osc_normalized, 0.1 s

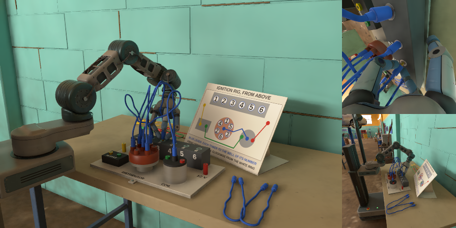R 488 -203 90, -58 -33 -75, 63 -76 -16, 9, tips 0 -13 156, 98 0 155, 0 15 156, -98 0 156. Base. Camera -414 -1077 529, 71 65 -27, 67 -74 -2

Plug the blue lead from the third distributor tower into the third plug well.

[0.008, 0.009, 0.000, 0.000, 0.000, 0.000, 1.00, 0.000, 0.000, 0.000, 0.000, 0.000, 0.000, 0.000, 0.000, 0.000, 0.000, 0.000, 0.000, 0.000, 0.000, 0.000]
